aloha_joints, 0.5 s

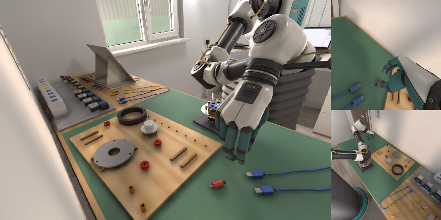R joints 19 50 100 16 -101 65, 445 -560 135, 0 1 -100, 38 -92 -1, 24, tips 15 28 125, 24 66 126, 6 66 126, -10 40 66, -22 39 59. Torso joints 353. Base. Camera 646 -777 387, -84 25 -48, 34 94 -9
[0.327, 0.868, 1.748, 0.284, -1.755, 1.137, 0.25, 0.015, 0.028, 0.125, 0.024, 0.066, 0.126, 0.006, 0.066, 0.126, -0.010, 0.040, 0.066, -0.022, 0.039, 0.059, 0.353, 0.000, 0.000, 0.000]

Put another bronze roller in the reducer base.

[0.191, 1.056, 1.696, 0.461, -1.591, 1.224, 0.25, 0.015, 0.027, 0.125, 0.024, 0.067, 0.126, 0.006, 0.067, 0.126, -0.010, 0.040, 0.066, -0.021, 0.040, 0.059, 0.353, 0.000, 0.000, 0.000]
